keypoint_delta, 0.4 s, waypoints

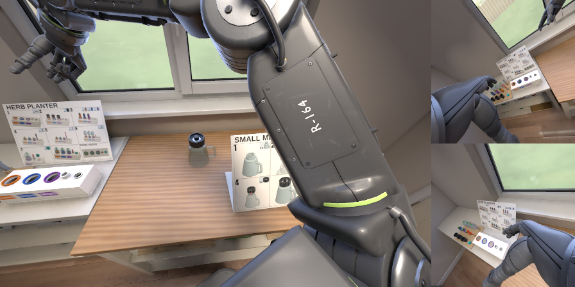R -381 99 330, -65 56 -51, -31 42 85, 81, tips 13 -11 103, 20 89 104, 5 90 105, -9 34 56, -18 32 51. L -540 9 -80, 0 100 0, 49 0 -87, 81, tips 13 31 89, 18 -110 89, 3 -111 91, -11 -111 88, -26 -104 72. Base. Head -29 43. Camera 1375, 0 68 74, 100 0 0

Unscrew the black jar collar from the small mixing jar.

R521629497454215743429312563t500500500m500500500r500500500l500500500 Lt500500500i500500501m500500501r500500500l500499498 B500500500 E501500
